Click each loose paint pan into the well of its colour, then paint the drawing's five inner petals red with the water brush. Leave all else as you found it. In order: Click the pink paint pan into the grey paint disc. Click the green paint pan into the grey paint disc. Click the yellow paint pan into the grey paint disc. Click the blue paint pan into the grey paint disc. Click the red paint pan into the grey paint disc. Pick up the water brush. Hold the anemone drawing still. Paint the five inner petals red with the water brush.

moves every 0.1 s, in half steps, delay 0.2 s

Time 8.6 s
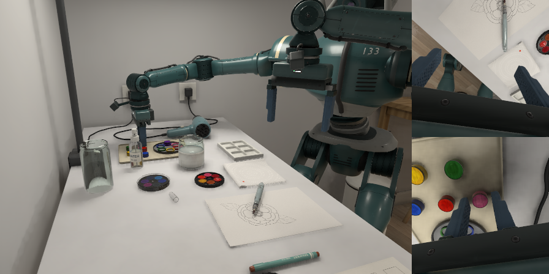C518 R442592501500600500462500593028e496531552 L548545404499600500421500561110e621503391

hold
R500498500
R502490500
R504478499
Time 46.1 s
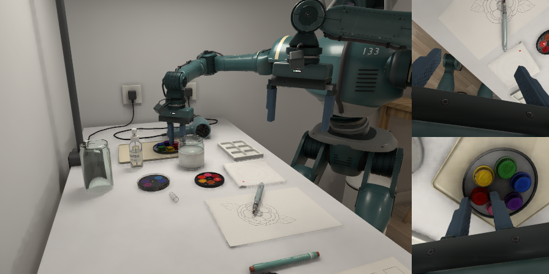C518 R474588493500600500406500534030e500526563 L548545404499600500421500561110e621503391

R524414458484498504500
R533424445482500505500
R541444434482500505500 L500502500500500500460
R549468420482498505500 L502506498498502502460
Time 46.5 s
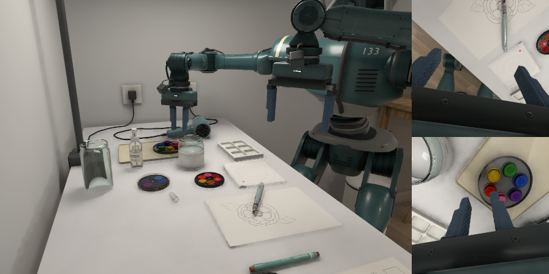C518 R477572487497600492406500533030e500524563 L548545404499600500421500561110e621503391

R556488413484498504500e477504453 L505510495497504505460
R558494409483498507500e480508442 L511518490491506509460
R560494409483498507500e479512440 L516526486488510514460
R560498409482500505500 L520534481486512516460
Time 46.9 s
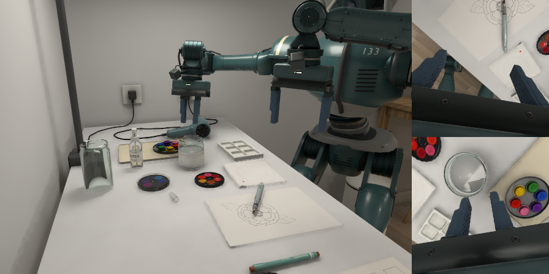C518 R489564469493597478405500532030e495526552 L549547404497600498422499563087e624504389

R559496407482500505500 L521540479484514518460
R559504407482498505500 L521540479483514521460
R558514411482498505500 L521538481483514521465
R556526413481498507500 L521538481483514521500
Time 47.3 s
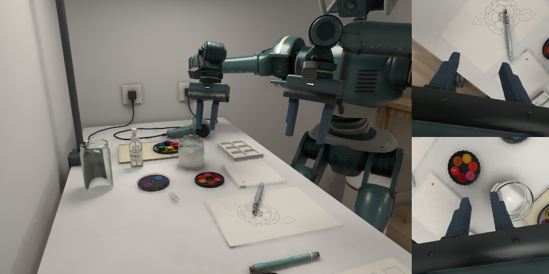C518 R502563449489593466405500532030e492530536 L553554399484598487428497570051e635507384

R557534415481498507500 L521538481483516521500
R557536415482498505500 L521538481482516519500
R557538415482498505500 L522538483482514519500
R553538416483500507500 L522538483485514520500
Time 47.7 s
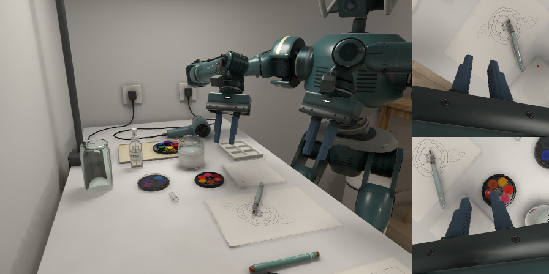C518 R514569430485588454405500530030e492537520 L558562395467592477437497578020e647513380

R553538418483500507500e522530428 L522536483485514520500
R548538426484498504500 L520532483484514518500
R540540440486498504500 L516528488486512516500
R523534464490500503500 L511520492491508509500
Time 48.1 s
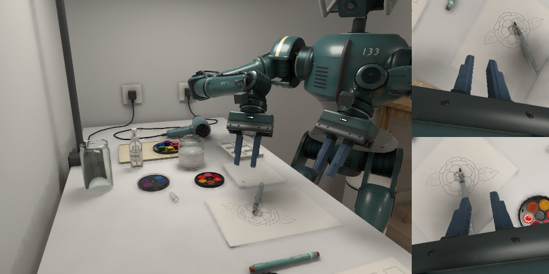C518 R525577412482581444405500530030e497543504 L562570391451582471446498584020e659519378

R508526485494500503500 L507512495495504507500
R499512496
R500506500 L502502498
hold
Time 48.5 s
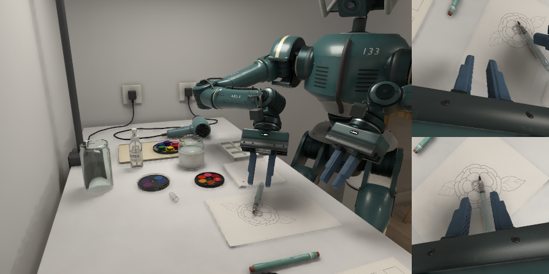C518 R530583405481577439404500529030e499548501 L564574390444577469451500587020e664522378

hold
R498508502500500500493
R498516502
R499526504
